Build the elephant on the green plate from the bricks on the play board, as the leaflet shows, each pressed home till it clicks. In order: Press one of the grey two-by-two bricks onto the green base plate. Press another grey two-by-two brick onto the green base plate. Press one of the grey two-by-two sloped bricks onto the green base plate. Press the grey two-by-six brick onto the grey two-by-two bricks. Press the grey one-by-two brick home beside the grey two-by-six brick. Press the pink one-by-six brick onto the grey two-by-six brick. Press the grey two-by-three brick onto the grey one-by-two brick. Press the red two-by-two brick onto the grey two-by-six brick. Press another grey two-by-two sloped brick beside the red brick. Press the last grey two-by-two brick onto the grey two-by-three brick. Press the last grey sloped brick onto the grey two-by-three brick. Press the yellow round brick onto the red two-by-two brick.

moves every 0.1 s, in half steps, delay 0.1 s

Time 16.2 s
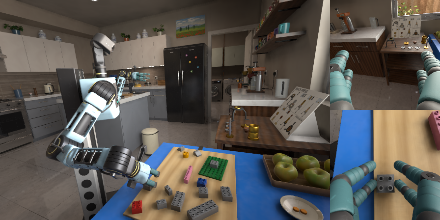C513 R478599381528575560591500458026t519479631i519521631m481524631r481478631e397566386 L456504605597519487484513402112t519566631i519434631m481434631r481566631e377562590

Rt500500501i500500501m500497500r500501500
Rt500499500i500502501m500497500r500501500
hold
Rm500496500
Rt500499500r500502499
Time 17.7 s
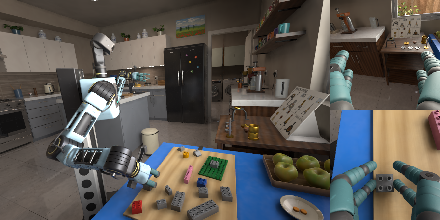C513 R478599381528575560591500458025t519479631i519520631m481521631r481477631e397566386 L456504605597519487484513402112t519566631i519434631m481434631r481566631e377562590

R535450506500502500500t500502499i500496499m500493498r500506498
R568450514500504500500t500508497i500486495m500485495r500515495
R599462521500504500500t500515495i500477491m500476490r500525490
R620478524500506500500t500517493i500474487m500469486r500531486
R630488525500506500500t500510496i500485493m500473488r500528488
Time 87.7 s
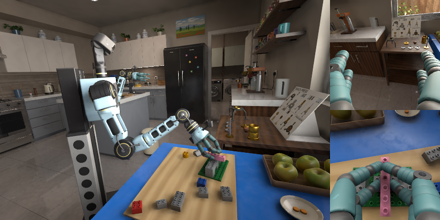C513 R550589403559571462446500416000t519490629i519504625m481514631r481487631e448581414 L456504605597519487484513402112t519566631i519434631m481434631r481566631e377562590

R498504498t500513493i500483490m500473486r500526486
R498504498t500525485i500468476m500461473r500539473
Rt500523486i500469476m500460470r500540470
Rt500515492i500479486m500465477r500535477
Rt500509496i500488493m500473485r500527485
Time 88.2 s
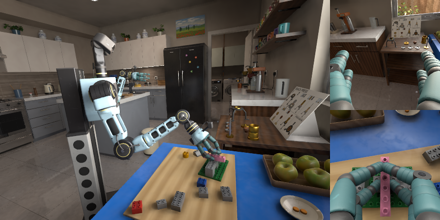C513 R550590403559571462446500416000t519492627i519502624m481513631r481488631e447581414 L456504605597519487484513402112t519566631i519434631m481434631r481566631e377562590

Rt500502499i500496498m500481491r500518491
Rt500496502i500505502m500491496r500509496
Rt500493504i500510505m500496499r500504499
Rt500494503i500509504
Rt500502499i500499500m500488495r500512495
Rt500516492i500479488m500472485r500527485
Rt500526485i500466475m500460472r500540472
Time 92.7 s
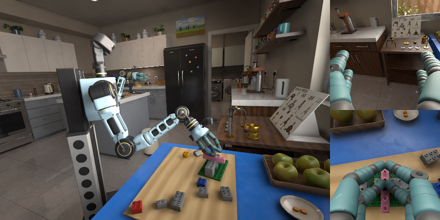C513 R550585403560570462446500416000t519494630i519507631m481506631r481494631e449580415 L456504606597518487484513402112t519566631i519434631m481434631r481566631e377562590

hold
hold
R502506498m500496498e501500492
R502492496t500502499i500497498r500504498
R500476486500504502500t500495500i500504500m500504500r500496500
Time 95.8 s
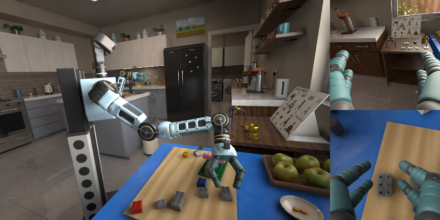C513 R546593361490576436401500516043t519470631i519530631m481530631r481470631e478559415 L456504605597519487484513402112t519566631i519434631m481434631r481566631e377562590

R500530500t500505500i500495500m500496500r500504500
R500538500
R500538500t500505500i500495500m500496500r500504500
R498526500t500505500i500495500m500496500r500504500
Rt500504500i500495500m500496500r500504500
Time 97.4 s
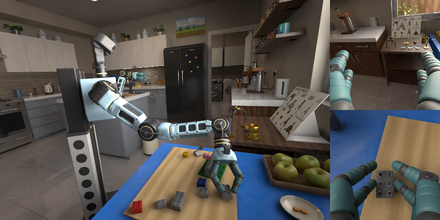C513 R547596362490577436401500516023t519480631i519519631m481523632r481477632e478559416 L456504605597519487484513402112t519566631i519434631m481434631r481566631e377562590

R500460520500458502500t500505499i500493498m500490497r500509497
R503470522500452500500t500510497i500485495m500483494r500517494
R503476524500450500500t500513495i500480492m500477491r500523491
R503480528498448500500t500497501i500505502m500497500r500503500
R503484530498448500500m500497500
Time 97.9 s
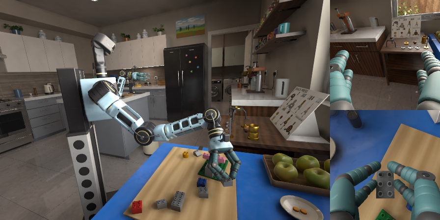C513 R548588366507577436401500490003t519489628i519508627m481521631r481479631e472566417 L456504605597519487484513402112t519566631i519434631m481434631r481566631e377562590

R503486530500448500500t500494503i500509504m500497499r500503499
R505488530500448500500t500498501i500505502m500494499r500506499e463528490
R505488530500448500500m500493499r500507499e462524486
R506490532500448500500m500492499r500508499
R504490532500446500500m500491498r500509498
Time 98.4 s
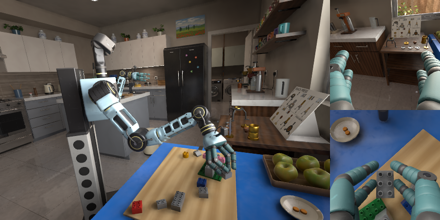C513 R549585372529576442411500455017t519483631i519516631m481522632r481478632e464572416 L456504605597519487484513402112t519566631i519434631m481434631r481566631e377562590

R504490532500446500500m500490498
R504490532500448500500i500499500m500493498r500507498
R504490532500448500500t500505499i500492498m500487496r500513496
R504492532500448500500t500511496i500483493m500478492r500522492
R504492532500448500500t500517493i500475488m500470486r500531486
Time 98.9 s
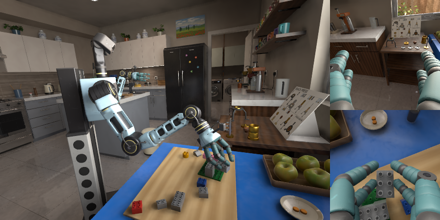C513 R551583379547576456433499426016t519483631i519516631m481522632r481478632e458576414 L456504605597519487484513402112t519566631i519434631m481434631r481566631e377562590

R504492534502448500500t500497501i500505502m500494499r500506499
R504490534502448500500m500493499r500506499e483504474
R504490534502446500500m500492498r500508498
R504490534500446500500m500490498r500509498
R504490532500446500500m500489497r500511497
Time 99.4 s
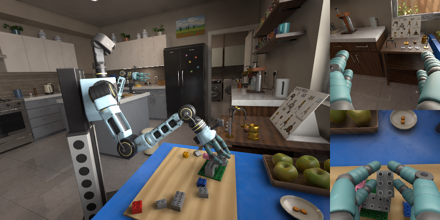C513 R552581387560577476463500407012t519485630i519513631m481522633r481478633e454577410 L456504605597519487484513402112t519566631i519434631m481434631r481566631e377562590

R504490532502448500500m500488497r500512497
R504490532502448500500m500487496r500513496
R502492532502448500500r500514496
R502492534500446500500m500485495r500515495
R502490534500446498500r500516495
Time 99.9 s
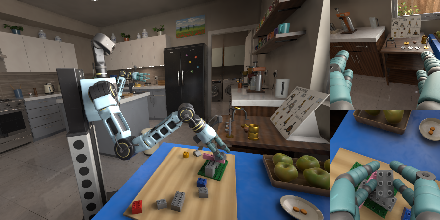C513 R553580394564577499499500400015t519484631i519515631m481521633r481478633e453576406 L456504605597519487484513402112t519566631i519434631m481434631r481566631e377562590

R502490534502446498500m500484495r500517495
R502490534502448500500m500483494r500518494
R502492532502448500500m500482494r500519494
R502492532500448500500m500481493r500520493
R502494534500448500500m500480493
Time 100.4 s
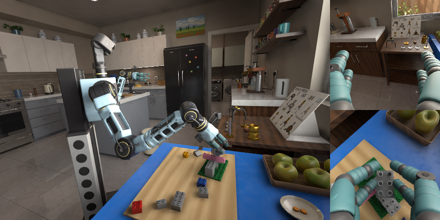C513 R554578402560577522535500406015t519484631i519515631m481521632r481479632e455574402 L456504605597519487484513402112t519566631i519434631m481434631r481566631e377562590

R502496534500446500500m500479492r500521492
R502498534502446500500m500478492r500522492
R502502532502448500500m500477491r500523491
R501506530502450500500r500524491
R499512526500452500500m500476490r500525490
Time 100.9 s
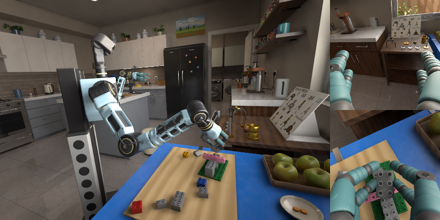C513 R554578409548577543567500425015t519484631i519515631m481521632r481479632e461569399 L456504605597519487484513402112t519566631i519434631m481434631r481566631e377562590

R498516520500458500500m500475489
R498530514500470500500m500474489r500526489
R499542508m500473488r500527488
R498536504500492500500r500528488
Rm500472487r500529487
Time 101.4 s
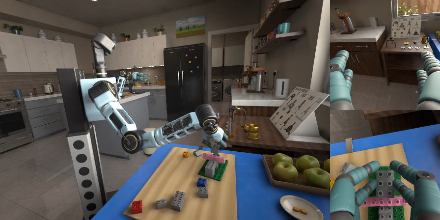C513 R554582413535577554584500445015t519484631i519515631m481521632r481479632e464566398 L456504605597519487484513402112t519566631i519434631m481434631r481566631e377562590

Rm500471487
R498502500m500470486r500530486
Rr500531485
Rm500469486r500532485
Rm500468485r500532484
R496502496m500467484r500533484
R495504493r500534483
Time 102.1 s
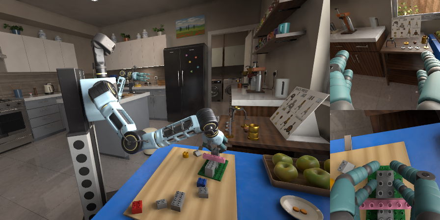C513 R554585414534577554584500446015t519484631i519515631m481521632r481479632e464566399 L456504605597519487484513402112t519566631i519434631m481434631r481566631e377562590

R495506493m500466483
R495508493r500535482
R498508496m500465482r500536481
R498510498m500464482
R498510500m500463481r500537480
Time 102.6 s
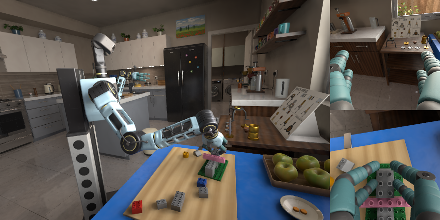C513 R554587413534577554584500446015t519484631i519515631m481521632r481479632e463567398 L456504605597519487484513402112t519566631i519434631m481434631r481566631e377562590

R500510500m500463480r500538479
R500512500m500462480
R500516502500498500500m500461479r500539478
R500518502m500461478
R500520500m500460478r500540478
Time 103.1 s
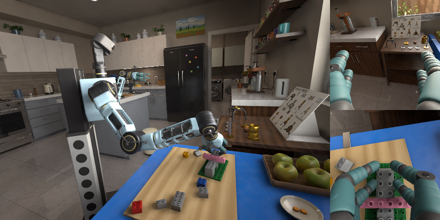C513 R554588413535577554584500446015t519484631i519515631m481521632r481480632e463567398 L456504605597518487484513402112t519566631i519434631m481434631r481566631e377562590

R500518500m500460477r500540477
hold
hold
hold
R500508500t500493500i500507500m500465480r500534480
R500502500t500481500i500519500m500477486r500523486
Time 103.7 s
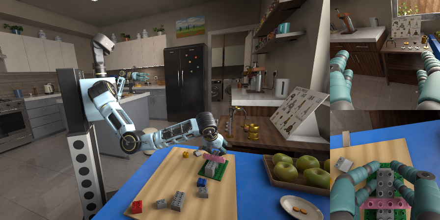C513 R553589413535577554585499447015t519484631i519515631m481521632r481480632e463567398 L456504605597518487484513402112t519566631i519434631m481434631r481566631e377562590

R500500500t500477500i500524500m500484490r500515490
R500498500502500500500m500488492r500512492
Rm500491494r500509494
Rm500494496r500506496
Rm500497498r500503498
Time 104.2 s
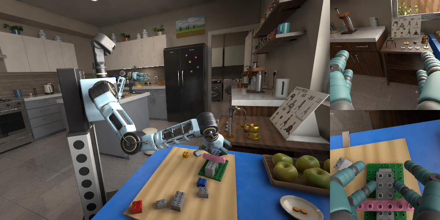C513 R554589413534577554585500447062t519461631i519539631m481521628r481478628e463567399 L456504605597519487484513402112t519566631i519434631m481434631r481566631e377562590

Rm500501500r500499500
Rm500504501r500496501
Rm500507502r500493502
Rm500510503r500490503
Rm500513503r500487503
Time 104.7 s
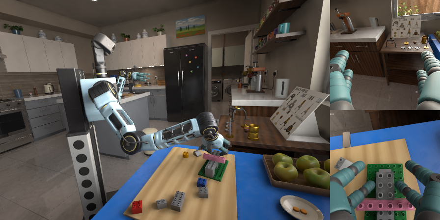C513 R554589413534577555585500447064t519460631i519540631m481526629r481473629e463567399 L456504605597519487484513402112t519566631i519434631m481434631r481566631e377562590

Rm500512502r500489502
Rr500492501
hold
hold
hold
R491474495
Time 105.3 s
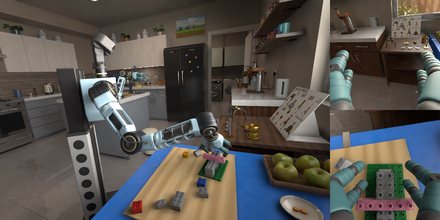C513 R554588413534577554585500447064t519460631i519540631m481539631r481461631e463567399 L456504605597519487484513402112t519566631i519434631m481434631r481566631e377562590

R481452488500502500500t500505500i500494500m500494500r500505500
R454448469500512500500i500490500m500490500r500510500
R426462450502522500500t500505500i500490500m500495500r500505500
R404482433502528500500t500505501i500495500m500495500r500505500
R391498424502532500500t500505501i500497500m500497500r500503500
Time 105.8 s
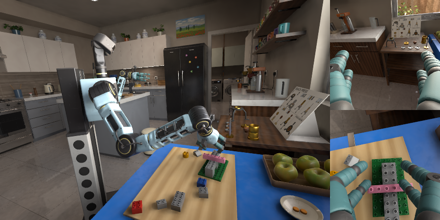C513 R546581408539576552580500441050t519465631i519532631m481533631r481467631e459569396 L456504605597519487484513402112t519566631i519434631m481434631r481566631e377562590

R386508420502534500500t500501500i500498500m500498500r500502500
R384512421502534500500t500508498i500487497m500487497r500513497
R382514421502534500500t500502500i500499500m500499500r500502500
R382516419500534500500t500501500
R382516419500536500500
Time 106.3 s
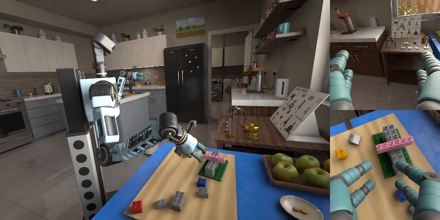C513 R525583392551575543564500424037t519472631i519525631m481526631r481474631e438577395 L456504605597519487484513402112t519566631i519434631m481434631r481566631e377562590

R382516419500536500500
R382514419500536500500m500501500
R382514419500534500500
R382516419500534500500
R382516419502534500500
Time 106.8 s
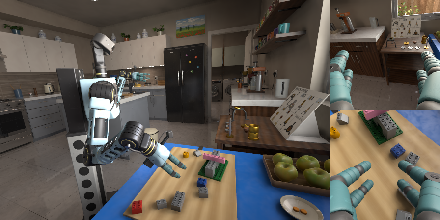C513 R502585376561574529544499410043t519470631i519529631m481530631r481471631e419581401 L456504605597519487484513402112t519566631i519434631m481434631r481566631e377562590

R384516421502534500500
R386516422500534500500
R395518430500532500500
R408520438500528500500
R428526452500522500500
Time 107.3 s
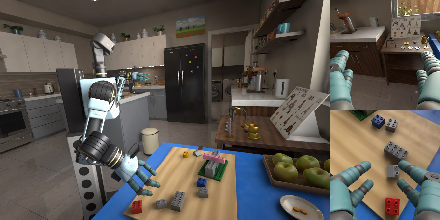C513 R480588360567573516523500403043t519470631i519529631m481530631r481471631e406581408 L456504605597519487484513402112t519566631i519434631m481434631r481566631e377562590

R450532464500516500500
R469526477
hold
hold
hold
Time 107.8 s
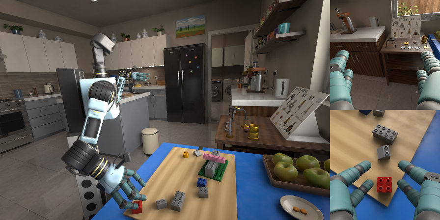C513 R472593354568573510514500401043t519470631i519529631m481530631r481471631e402581411 L456504605597519487484513402112t519566631i519434631m481434631r481566631e377562590

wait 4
R502500500
hold
hold
R502516500500502500500
R500530502t500505500i500494500m500495500r500506500
R500538502
R500538502t500505500m500495500
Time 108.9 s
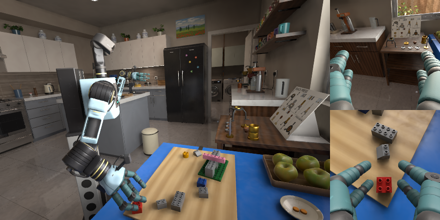C513 R473595354568573509514500401041t519471631i519528631m481529631r481472631e402581412 L456504605597519487484513402112t519566631i519434631m481434631r481566631e377562590

R500528500t500505500i500495500m500494500r500505500
Ri500495499m500495499r500505499
Rt500512496i500480493m500481493r500520493
Rt500520492i500469485m500468486r500532485
Rm500469486r500531485
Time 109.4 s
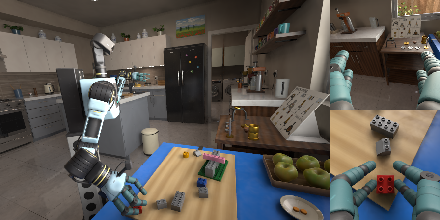C513 R473599355568573509513500401022t519480630i519518630m481522631r481479631e402581414 L456504605597519487484513402112t519566631i519434631m481434631r481566631e377562590

Rt500492504i500513505m500499501r500500501
Rt500489505m500499501
hold
R502496500m500497500r500501500
R509474505500498500500m500496499r500502499e509500493
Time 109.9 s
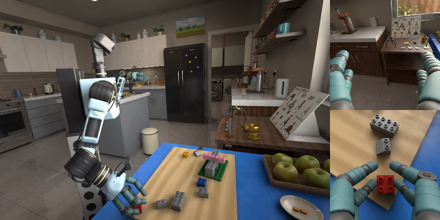C513 R472599354568573509513500401020t519481631i519517630m481523632r481478632e402581414 L456504605597518487484513402112t519566631i519434631m481434631r481566631e377562590

R521450512500494500500t500499500
R552440528500484500500m500495499r500503499
R582446547500472500500t500501500i500498500r500504499
R606460562500462500500t500505499i500493498m500491498r500509498
R619472571500458500500t500509497i500486495m500485495r500515495
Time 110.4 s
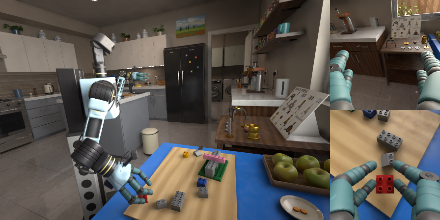C513 R479591358567573514520500402024t519480631i519520631m481522632r481477632e405581410 L456504605597518487484513402112t519566631i519434631m481434631r481566631e377562590

R625478574500456500500t500499500i500501500m500497499r500504499
R628480576500456500500t500497501r500504499
R628480578500456500500m500497499
R628480578500456498500t500499500i500501501r500504499
R628480578502456498500t500506498i500491498m500489497r500510497
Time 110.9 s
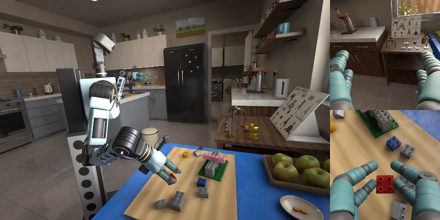C513 R504587374559574533548500412020t519481631i519518631m481522632r481478631e419580400 L456504605597519487484513402112t519566631i519434631m481434631r481566631e377562590

R628480576502456498500t500512495i500481492m500479492r500520492
R628480576500456498500t500518492i500473486m500469486r500530486
R625482574500456498500t500513494i500480489m500471487r500529487
R615484569500460498500t500491504i500514505m500496500r500504500
R604490561500464498500t500491504i500510506m500498500r500502500
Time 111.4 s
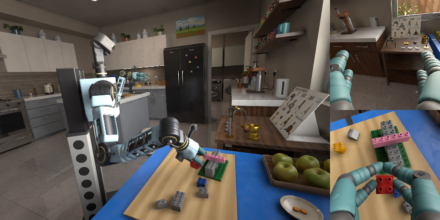C513 R529583390546573550573501431000t519492627i519503625m481521631r481479631e440574392 L456504605597519487484513402112t519566631i519434631m481434631r481566631e377562590

R580506547500472498500t500494503i500506504m500494499r500505499
R556518534500482498500t500505499i500492498m500484495r500515495
R533520520500490498500t500514494i500479490m500474489r500526489
Rt500516493i500477487m500470486r500530486
Rt500494503i500512504m500495500r500506500
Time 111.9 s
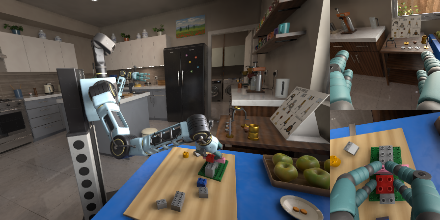C513 R545585400536573557584501446000t519490629i519504627m481521632r481478631e455567391 L456504605597519487484513402112t519566631i519434631m481434631r481566631e377562590

Rt500492503i500514504m500494499r500507500
Ri500514504m500493499r500508500
Ri500508502m500491499r500510499
Rm500490498r500511498
Rt500501500i500501500m500488497r500512497
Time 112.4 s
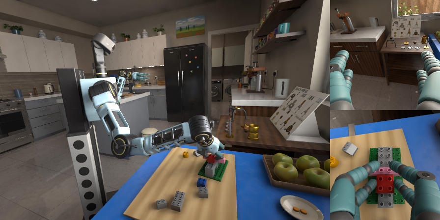C513 R545585400536573558585500447015t519484631i519515631m481522632r481478633e456567391 L456504605597519487484513402112t519566631i519434631m481434631r481566631e377562590

Rt500501500m500487496r500513496
R496498500m500486496r500514496
Rm500485495r500515495
Rm500484495r500516494
Rm500483494
Rm500482494r500517493
Rm500481493r500518493
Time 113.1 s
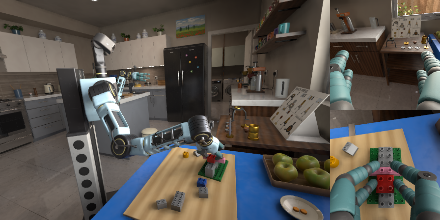C513 R545585400536573558584500447015t519484631i519516631m481522633r481479633e456567391 L456504605597519487484513402112t519566631i519434631m481434631r481566631e377562590

Rm500480493r500519493
R500500500r500520492
R502502500m500479492r500521492
R504506502500498500500m500478491
R502508502m500477491r500522491
R502508502m500476490r500523490
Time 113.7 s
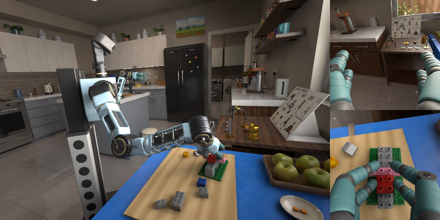C513 R546586400536573558585500447015t519484631i519516631m481521632r481479632e456567391 L456504605597519487484513402112t519566631i519434631m481434631r481566631e377562590

R500508500m500475490r500524490
R498510500m500474489r500525489
R498510500r500526489
R498512502m500473488r500527489
R498514502m500472487
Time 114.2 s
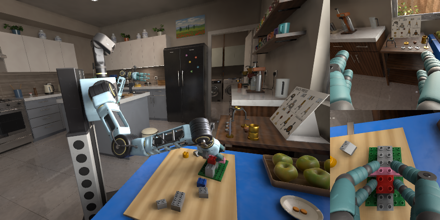C513 R546587401536573558585500447015t519484631i519516631m481521632r481479632e456567392 L456504605597519487484513402112t519566631i519434631m481434631r481566631e377562590

R500518502m500471487r500528488
R500520500r500529487
R500518500m500470486r500530487
Rm500469486
Rm500468485r500531486
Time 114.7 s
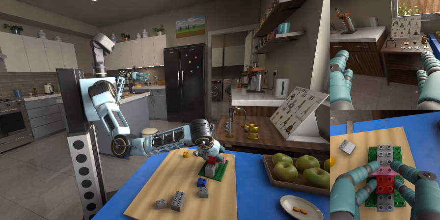C513 R546589401536573558585499447015t519484631i519516631m481521632r481479632e456568392 L456504605597518487484513402112t519566631i519434631m481434631r481566631e377562590

Rr500532486
Rm500467484r500533485
Rm500466483
Rm500465483r500534484
R500512500t500487500i500513500m500477488r500522488
R498504500t500475500i500524500m500490492r500510493
R498500500m500493493r500506494
Rm500496496r500503496
R498496498m500499498r500499498
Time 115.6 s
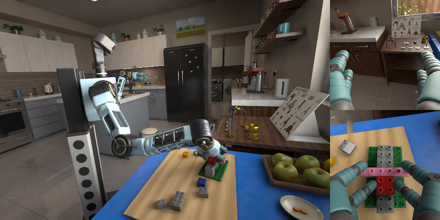C513 R546589401536573558585500447058t519462631i519536631m481522628r481478629e456568392 L456504605597519487484513402112t519566631i519434631m481434631r481566631e377562590

Rt500499500m500502500r500497500
Rm500505501r500494501
Rm500508501r500491501
Rm500513502r500487502
Rm500513502r500488502
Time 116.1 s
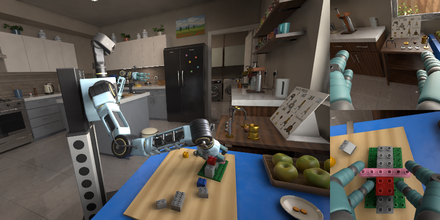C513 R546588401536573558585500447064t519460631i519540631m481527629r481471629e456568392 L456504605597519487484513402112t519566631i519434631m481434631r481566631e377562590

Rm500511502r500491502
R498484502
R495458509
R492446521500492500500t500511500i500495500m500495500r500505500
R490452533500476498500m500495500r500505500
